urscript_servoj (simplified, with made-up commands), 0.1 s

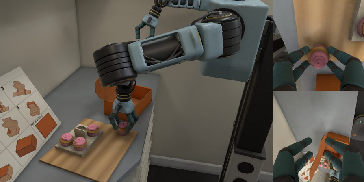R joints 114 86 -110 115 -84 66 24, 478 -333 1165, 36 26 -90, -93 -1 -38, 28, tips 19 -22 131, 19 22 131, -19 21 131, -19 -21 131. L joints 76 38 -114 107 -112 63 77, 384 128 905, 0 0 -100, 100 -1 0, 39, tips 19 28 131, 19 -27 131, -19 -29 131, -19 28 131. Torso joints 851. Base. Camera 71 848 1463, 30 -84 -45, -93 -35 3
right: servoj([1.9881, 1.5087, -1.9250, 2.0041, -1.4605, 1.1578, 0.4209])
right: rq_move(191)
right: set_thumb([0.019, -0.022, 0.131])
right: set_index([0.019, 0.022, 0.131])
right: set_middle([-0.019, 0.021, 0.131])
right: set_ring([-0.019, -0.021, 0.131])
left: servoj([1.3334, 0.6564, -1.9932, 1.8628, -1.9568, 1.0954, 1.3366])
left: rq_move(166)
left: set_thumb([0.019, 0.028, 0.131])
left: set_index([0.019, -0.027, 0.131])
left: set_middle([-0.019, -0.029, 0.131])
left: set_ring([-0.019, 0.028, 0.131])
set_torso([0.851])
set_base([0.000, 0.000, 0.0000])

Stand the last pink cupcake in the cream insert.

right: servoj([1.9879, 1.5095, -1.9251, 2.0048, -1.4610, 1.1564, 0.4207])
right: set_middle([-0.019, 0.022, 0.131])
right: set_ring([-0.019, -0.022, 0.131])
left: servoj([1.3340, 0.6565, -1.9928, 1.8626, -1.9556, 1.0958, 1.3357])
left: rq_move(206)
left: set_thumb([0.019, 0.022, 0.130])
left: set_index([0.019, -0.020, 0.129])
left: set_middle([-0.019, -0.020, 0.129])
left: set_ring([-0.019, 0.021, 0.129])
set_base([0.000, 0.000, -0.0001])
